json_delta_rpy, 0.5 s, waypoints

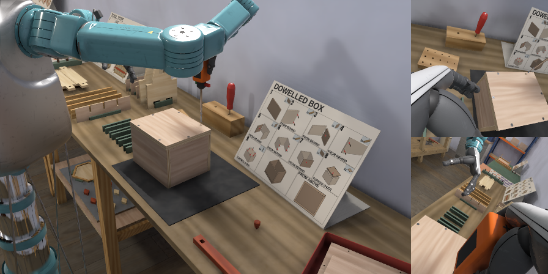R 380 -449 343, -17 14 -98, 50 87 4, 33, tips -2 22 122, 22 67 124, 6 72 127. L 372 -163 287, -62 -58 -52, -78 37 51, 96, tips 16 13 123, 21 -104 125, 4 -106 126. Base. Camera -672 -934 739, 80 35 -48, 41 -91 1

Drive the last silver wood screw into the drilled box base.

{"right": {"position": {"x": -0.1, "y": 0.1, "z": 1.1}, "grip": 0.19, "thumb": {"thumb_x": 12.2, "thumb_y": 34.2, "thumb_z": -9.3}, "index": {"index_x": -1.7, "index_y": -16.2, "index_z": -5.3}, "middle": {"middle_x": -0.8, "middle_y": -18.3, "middle_z": -6.3}}, "left": {"position": {"x": -0.2, "y": 0.2, "z": 0.1}, "thumb": {"thumb_x": -0.1, "thumb_y": 0.1, "thumb_z": 0.0}, "index": {"index_x": 0.0, "index_y": -1.9, "index_z": -0.1}, "middle": {"middle_x": 0.1, "middle_y": -0.2, "middle_z": 0.0}}, "base": {"forward": 0.1, "left": 0.2, "turn_left": 0.0}}
